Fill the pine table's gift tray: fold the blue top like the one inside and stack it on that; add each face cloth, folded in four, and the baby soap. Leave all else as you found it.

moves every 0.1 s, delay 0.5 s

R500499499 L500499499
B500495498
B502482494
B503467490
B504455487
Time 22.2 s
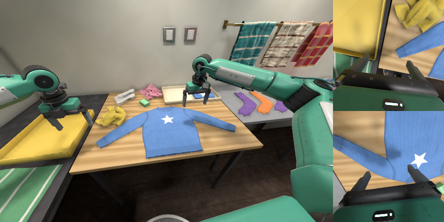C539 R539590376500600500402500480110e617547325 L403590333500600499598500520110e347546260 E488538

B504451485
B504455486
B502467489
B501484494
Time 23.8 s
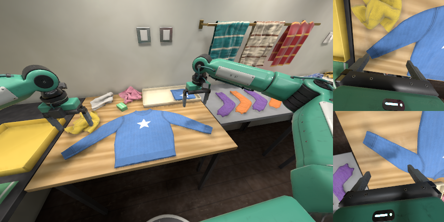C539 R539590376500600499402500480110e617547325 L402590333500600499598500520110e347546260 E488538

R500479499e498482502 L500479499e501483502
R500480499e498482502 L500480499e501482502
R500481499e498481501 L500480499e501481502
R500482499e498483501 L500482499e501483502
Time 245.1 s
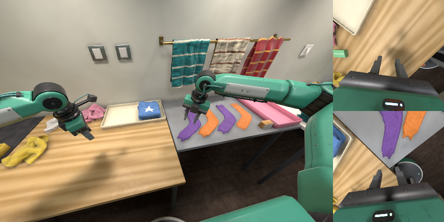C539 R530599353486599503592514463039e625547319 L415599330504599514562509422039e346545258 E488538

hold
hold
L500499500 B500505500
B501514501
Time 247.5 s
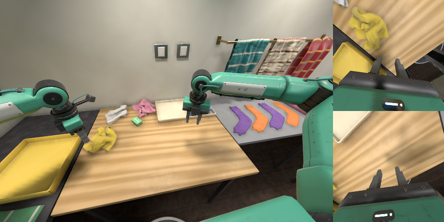C539 R533598349500600500597500474039e625544321 L413598325501600500571500429039e350544259 E488538

hold
hold
hold
E501500
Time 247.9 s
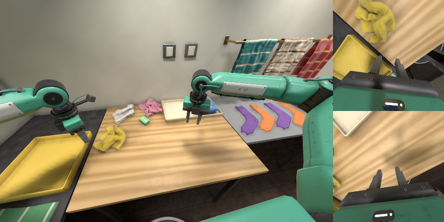C539 R533598349500600500597500474039e624544321 L413598325501600500571500429039e349544259 E488538

E514505
E534513
E548519
E545518
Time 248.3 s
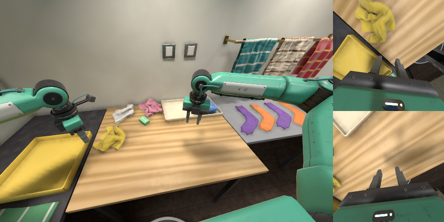C539 R533598349500600500597500474039e622544321 L413598324500600500571500429039e347544259 E488538

hold
hold
hold
hold
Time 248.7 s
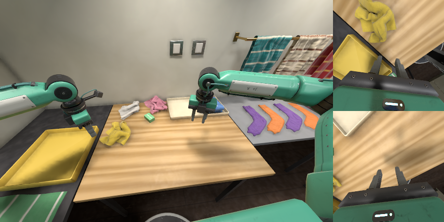C540 R542597347500600500594500467039e629543311 L421597331500600500565500424039e350544271 E493540

hold
hold
hold
R495500499500493500500 L500500501500507500500
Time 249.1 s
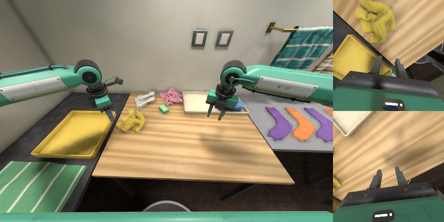C543 R557596341500600500589500455039e639542294 L435596341500600500555500416039e357542290 E500543

R489502500500486500500 L500502503500515500500
R485503501500483500500 L499503505500518500500
R482503502500482500500 L499504507501517500500
R479504502500483500500 L499504508501517500500
R476505502500483500500 L499505508500518500500
R474505502500483500500 L499506510500518501500
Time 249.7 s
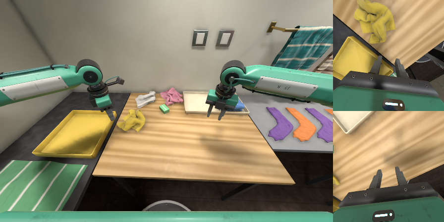C543 R556597341500600500592500462039e638542295 L435596342500600500548500412039e357543291 E500543

R471506502500483500500 L499506511500517501500e505500507
R469506502501483500500 L498507512500517500500
R468506503501483500500e474499520 L498507512501517500500
R466507503500483501500 L498507512501517500500
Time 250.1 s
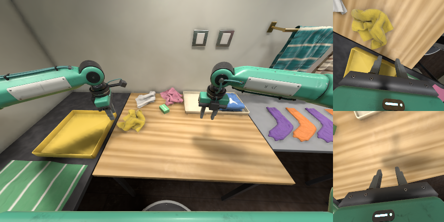C543 R548599342500600500599500487039e633543301 L434599345501600500523500403039e358544292 E500543

R464507503500483500500 L499508513500517500500
R463508503500483500500 L499508514500517500500
R463508504500483501497 L499508514501517500497
R463508504500484501500 L499508514501517500500
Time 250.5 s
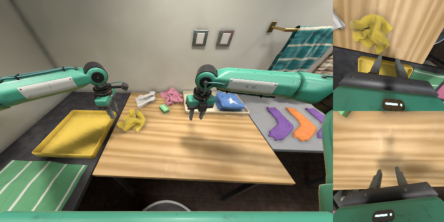C543 R534601343500600500599500513039e623544310 L434602351500600499497499400039e359545294 E500543

R462507503501483500500 L499508514501517500500
R462507503501483500500 L498508514500517501500
R463508504500483500500 L498508514500518501500e508501509
R463508504500483501500 L499508514501518500500
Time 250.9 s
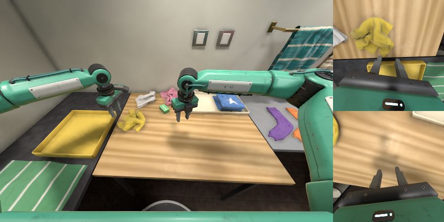C543 R520605345501600500593499536039e610544319 L433605356500600499474499403039e362547297 E500543

R464507503500483501500 L499507513501517500500
R465507503501483500500 L499507512500517500500
R465507503501483500500 L499507512500517500500
R467507503500483500500 L500506511501517500500
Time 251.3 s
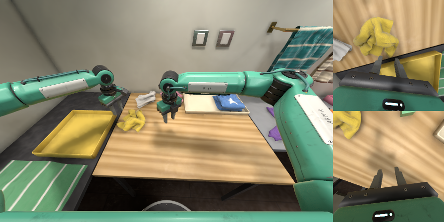C543 R502609347501600500579500561036e595547326 L432610363500600499447499415036e364550300 E500543

R469506503500483501500e466505503 L500505510501517500500
R471506503501484501500 L500505509501517501500
R473505503501484501500 L500505509501517501500
R475505502500483500500 L500504508500517500500e506502506
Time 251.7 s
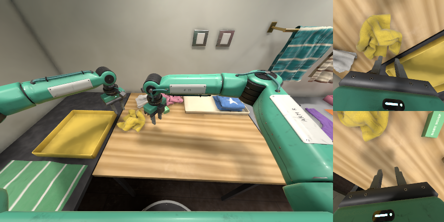C543 R485613349501600500561500579036e579550330 L432614370500600499426500433036e367551303 E500543

R478504501500483500500 L500503506500517500500e506500506
R481504501500483500500 L500502504501518500500
R484503501500483500497 L500501502501516500500
R487502501501483501500 L500500501500509500500
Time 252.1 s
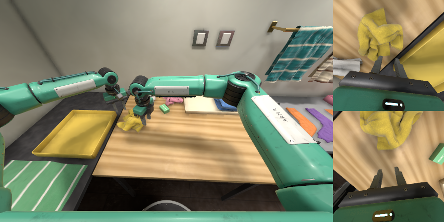C543 R472616351500600500539500592036e564552331 L431617374500600500411500454036e369553305 E500543

R491501500501484501500 L501499500500503501500
R496500500500491500500
R499499499500497500500 L502498499500500500500
R501499499
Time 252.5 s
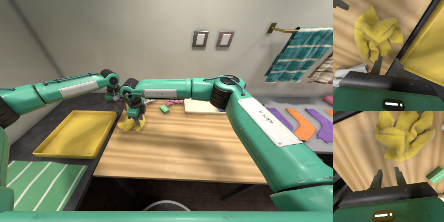C543 R462619352501600499513500599036e554555331 L431620377500600500402500479036e371554307 E500543

hold
hold
hold
hold
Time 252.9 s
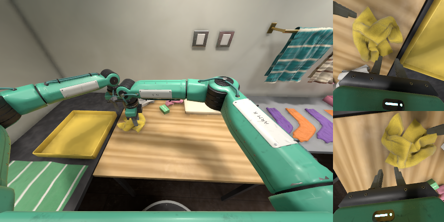C543 R458620352500600500495500600033e549556331 L431620377500600500401500485036e371555307 E500543

hold
R502499499
L502498499
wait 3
R500503500500499500500 L501504499500502500497
R500509500500498500497 L502509499500503500500
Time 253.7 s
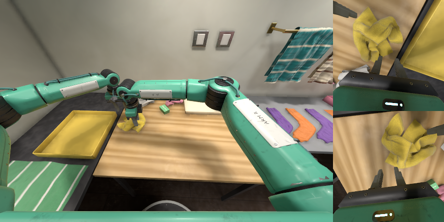C543 R459620353500600500495500600033e549556331 L431620378500600500401500485036e371555307 E500543

R500514501500498500500 L503514499500503500500
R499517503500498500500 L503518499500503500497
R499519503500497500500 L503520499501504500500
R499519502 L503519499501504500500
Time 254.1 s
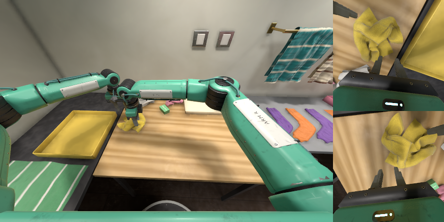C543 R459620353500600500495500600033e549556331 L431620378500600500401500485034e371555307 E500543

R500517501500498501500 L503518499500503500500
R500516500500498501500 L502516499500503501500
R501513500 L501513499
R501511499 L501511499
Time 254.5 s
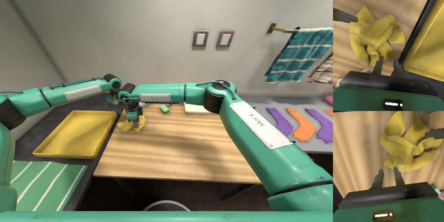C543 R458627354500600500491500600030e548559330 L432627377500600500401500490030e372558308 E500543

R501510499 L501510499
R501509499500500500497 L501509499
R501507499 L500507499
R501505499 L500504499
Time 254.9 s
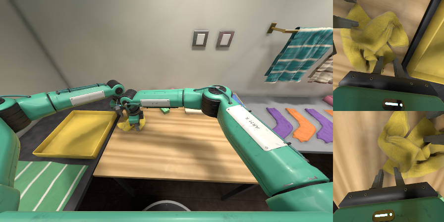C543 R457634354500600499489500599030e547564330 L433634377500600500400500495030e373562309 E500543

L501502499500500500497
R501504500500500500493 L501502500500500500490
R500504501 L502502500
R500504504501500500493 L504502499500500500493
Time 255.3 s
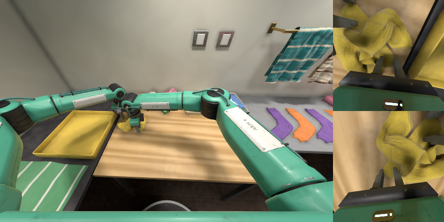C543 R458639355500600499488501599027e546567330 L433640377500600500400500495030e373564309 E500543

R500504505 L505502499
R501504505501500500494 L506502499500500499495
R501504504 L506502500
R501504504 L506502500500500500495
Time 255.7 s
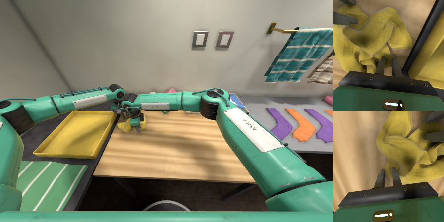C543 R457639355500600499488501599021e546567330 L433640378499600500400499495020e373565310 E500543

R501504504 L505502499
R501504504 L504502499
hold
hold
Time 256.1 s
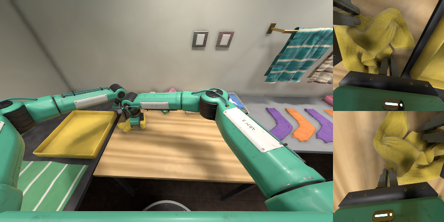C543 R457639357500600500488500599008e545567330 L434640378500600501400500495007e374565310 E500543

hold
hold
R503498500500501500500 L501496499499499500500
R504491499500503500500 L502489499499498500500
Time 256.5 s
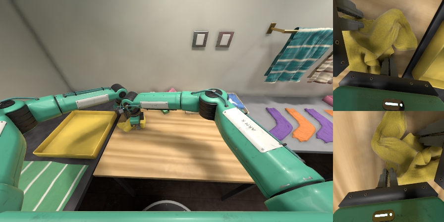C543 R457639358500600500488500599008e545567330 L436640378499600501400500495002e375565311 E500543

R504482497501504500495 L502481499500497500500
R505475495501503500500 L502474497501496500500
R506471494500503500495 L501471497500496500500
R506473495500503500500 L501473498500497500500
R504485498500502500500 L502484499
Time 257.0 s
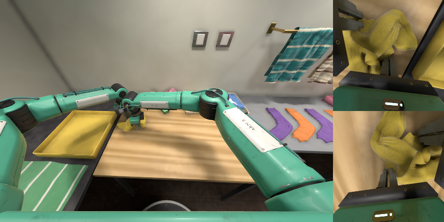C543 R457639358500600499489501599006e545567330 L436639378500600500400500494002e375565311 E500543

R501495499
hold
R501499499 L501499499
R502499499500500500510
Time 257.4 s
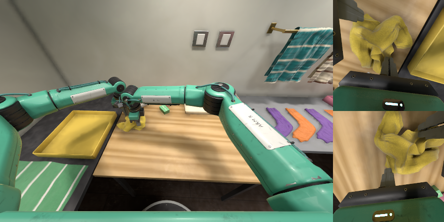C543 R459628356500600500495500600000e548562331 L436628377500600500401500488002e374561310 E500543

R501501499
R500504499500499500518
R499507498500498500500
R499508498500498500509
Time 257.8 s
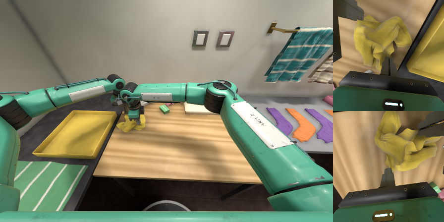C543 R459626356500600500496500600000e549559331 L437626377500600500401500488002e374560309 E500543

R499509498
R500510498501499500509
R500510498
R500510498500499500500
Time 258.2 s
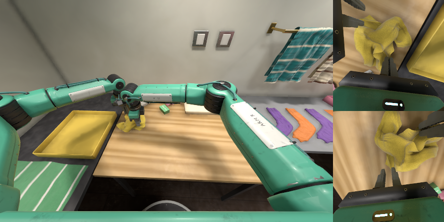C543 R459627356500600500495500600018e549560331 L437626377500600500401500488002e374560310 E500543

R500510498
R500510499
R501510499
R501511499
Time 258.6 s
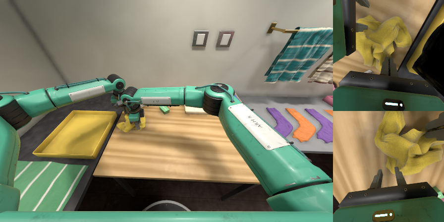C543 R459631356500600500493500600036e548562330 L437626377500600500401500488002e374560310 E500543

R501509500
R501505500
R501503499
R501503499500499501493
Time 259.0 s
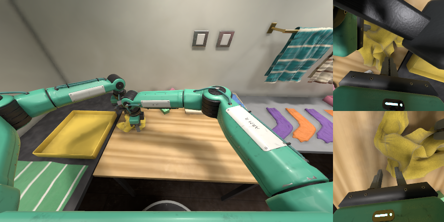C543 R458637355500600500492500600036e547565330 L437626377500600500401500488002e374560310 E500543

R501503501
R501503502499500500487
R501503502
R500503503499500500491
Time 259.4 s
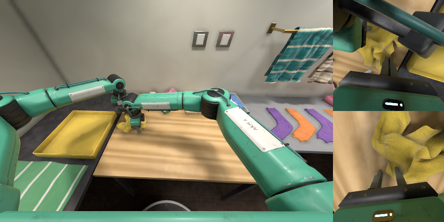C543 R458639356500600500492500600036e547567330 L437626377500600500401500488002e374560310 E500543

R500503504
R501503503500500500496
R501503503
R501503503500500500495
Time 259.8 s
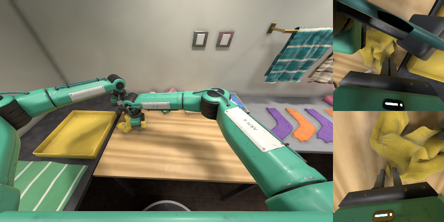C543 R458639356500600500491500600021e547567330 L437626377500600500401500488002e374560310 E500543

R501503503
R501503503
hold
hold
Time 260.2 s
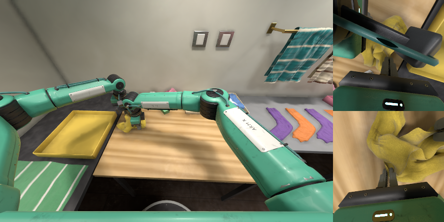C543 R458639358500600500491500600007e546567330 L437626377500600500401500488002e374560310 E500543

hold
hold
hold
R502497499 L500497499
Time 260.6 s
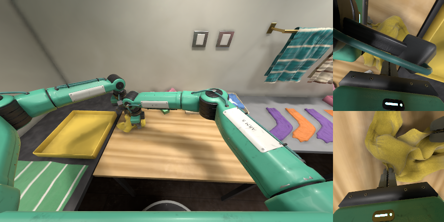C543 R458639360500600500491500600003e545567330 L437626377500600500401500488002e374560310 E500543

R502490499500501501500 L501496499500499500500
R502482498 L501494499
R503475496500501500500 L501492499500499500500
R504472495500502500500 L501491498500499500500
R504471495 L501491498500499500500
R505472495500501500500 L501490499500499500500
R505472495500502500500 L502489499500498500500
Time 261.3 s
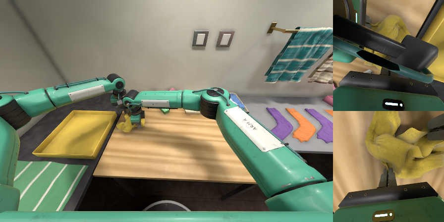C543 R458637359500600500492500600003e546566330 L437625377500600500401500487002e374559309 E500543

R505473494501504502500 L503486498499497499500
R507473493503507503500 L504483498497496498500
R509474492503509504500 L506479497497495498500
R509473491503509504500 L509477495497494498500
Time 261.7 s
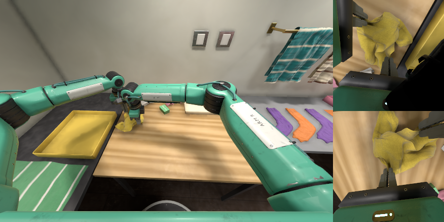C543 R460625358500600500494500600003e549560331 L437622377500600500401500486002e373558309 E500543

R511473490503509504500 L511474494497494498500
R512473489503509505500 L512471494496495498500
R513473488503509505500 L514470494496495498500
R514473488503509504500 L515470494497495498500
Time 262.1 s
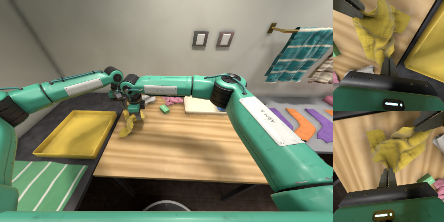C543 R462614355497600503502497600003e554553331 L438616377502600497402502481002e374556309 E500543

R514475488503509504500 L515470493497495498500
R515476488503510504500 L516471493497494498500e510487505
R516477489503510505500 L517474493497494498500
R516478489502509505500 L517476493497495498500
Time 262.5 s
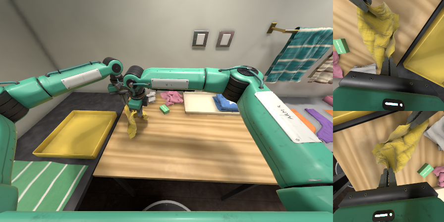C543 R466604352491599508515493599003e563547331 L441606375505600493404503473002e375553311 E500543

R518479490501509503500 L518478493497495498500
R520481490500509502500 L520480493497495499500
R522481490499509503500 L523480492497495499500
R526480489499510503500 L526480492497495499500
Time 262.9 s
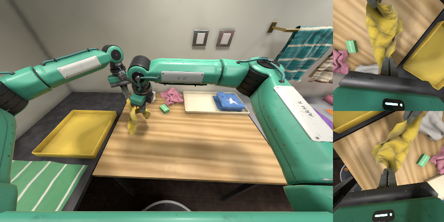C543 R472592347487598515529489595003e572540329 L448592373509599489406504465002e378547312 E500543

R528480489499510503500 L529481491497495499500e518488509
R529482489499509503500 L530481491497495500500
R529482490499509502500 L530481491497495499500
R529483490499510502500 L530483491497495499500
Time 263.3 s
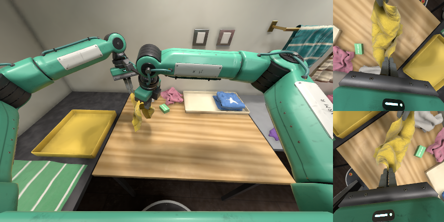C543 R480581342483597519544490589003e581535327 L457581370512598485410505457002e382542315 E500543

R528484491499510502500 L527484492497495499500
R526485491500509503500 L526485492497495499500
R523487492500509503500e523494487 L524487492497495499500e517492506
R520489493499510502500 L521489493497495499500
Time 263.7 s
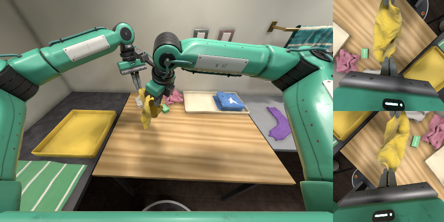C543 R492573338482596521557493582003e593532323 L469573366514597482413503450002e389538318 E500543

R515491494499510502500 L516491495498494500500
R510494496499509503500 L511493496498495500500
R505497497 L505496498498497499500
R502498498
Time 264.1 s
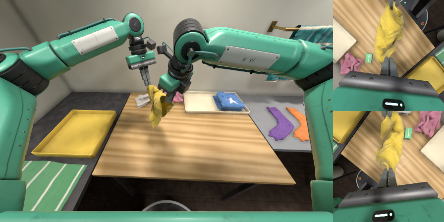C543 R504566334481595523568496573003e604529317 L480566363517596479418502443002e397535321 E500543

hold
hold
R500499499500501500500 L500499498
hold
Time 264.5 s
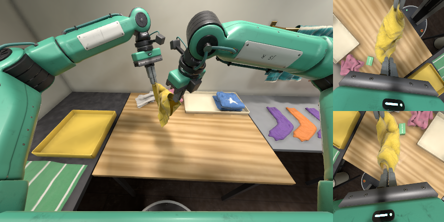C543 R510563333480595524578500563003e611527313 L487563361519595476422500437002e402532323 E500543

hold
L499500498
hold
hold
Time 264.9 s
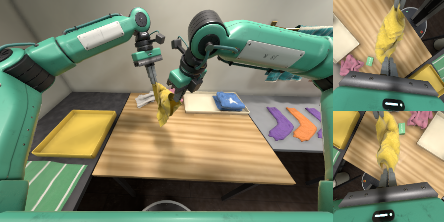C543 R510563332480595524578500563003e612527313 L487563361520595476422500437002e402533323 E500543

hold
hold
hold
hold
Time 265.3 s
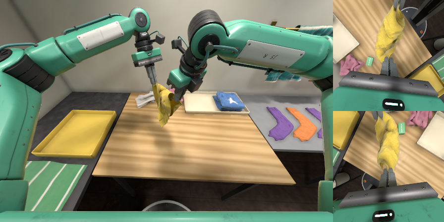C543 R510563333481595524578500563003e612527313 L486563361520595476422500437002e402533323 E500543

hold
hold
R500500499500500500512
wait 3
R500499499500500500515
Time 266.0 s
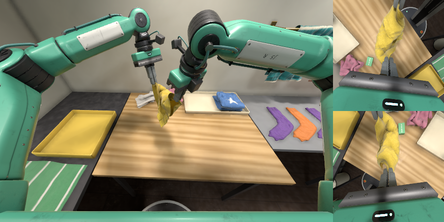C543 R510563333481595524578500563003e612527313 L486563361520595476422500437002e401533323 E500543

hold
hold
hold
R500500498501499500500
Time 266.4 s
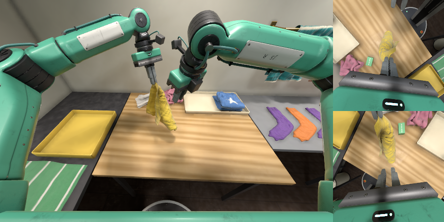C543 R510563333481595524578500563015e612527313 L486563361520595476422500437002e401533323 E500543

R502500498502496500500
R506502497503493499504 L500498499501500501500
R511504496503493499500 L500497498502499502500
R515506496502493500500 L500495497503498503500
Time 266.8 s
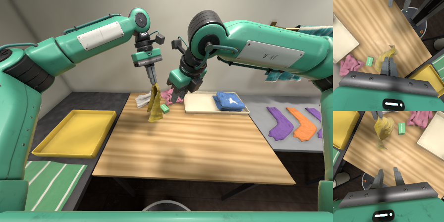C543 R510563333481595524578500563030e612527313 L486563361520595476422500437002e401533323 E500543

R519508495502493500500 L499493497504498503500
R522509494503493499504 L498491496504498503500
R524510493503493499500 L498489495503498503500
R525511493503493499500 L498487495503498503500
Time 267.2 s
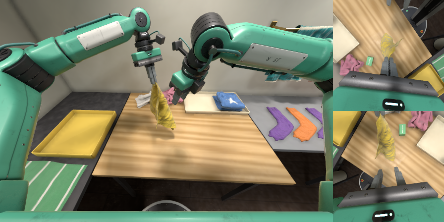C543 R512564332480595525573498568034e614528312 L486563361519595477422500437002e402532323 E500543

R527511493502493500500 L498487494503498504500
R528512493502493500504 L498485494503498504500e503487496
R528512493503494499500 L498485493504499503500e501487495
R527512493503494499500 L497485493504499503500e500489495
